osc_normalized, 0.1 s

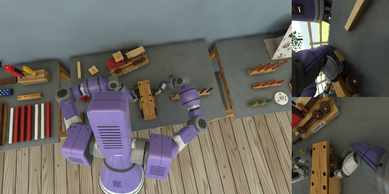R 467 -134 41, -65 64 -41, 67 23 -70, 27, tips 15 17 124, 15 74 125, 6 44 63, -10 43 56. L 412 -2 47, 40 -61 -68, 91 32 26, 0, tips 21 -44 80, 17 -48 125, 6 -44 75, -10 -40 66. Base. Camera 127 -119 1181, 24 4 -97, 15 -99 0

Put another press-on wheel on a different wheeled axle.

[-0.008, 0.011, 0.006, 0.000, 0.000, 0.000, 0.76, 0.000, 0.000, 0.000, 0.000, 0.000, 0.000, 0.000, 0.000, 0.000, 0.000, 0.000, 0.000, 0.000, 0.000, 0.000, 0.000, 0.000, 0.000, 1.00, 0.000, 0.000, 0.000, 0.000, 0.000, 0.000, 0.000, 0.000, 0.000, 0.000, 0.000, 0.000, 0.000, 0.000, 0.000]
